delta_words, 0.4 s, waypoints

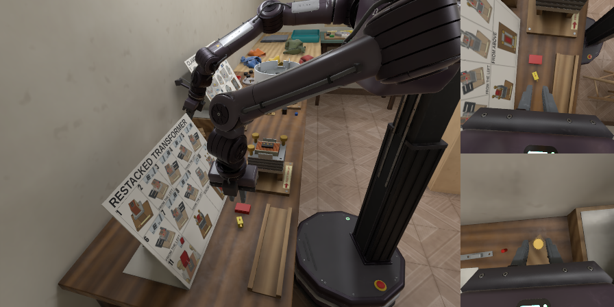R -215 510 1006, -41 90 11, 27 0 96, 34. L -8 487 497, 7 97 25, 96 0 -27, 20. Base. Camera 629, -3 57 82, 100 6 0

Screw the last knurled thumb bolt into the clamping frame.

R down 30 away 1 tipaway 0 L right 0 tipaway 0 B500500500
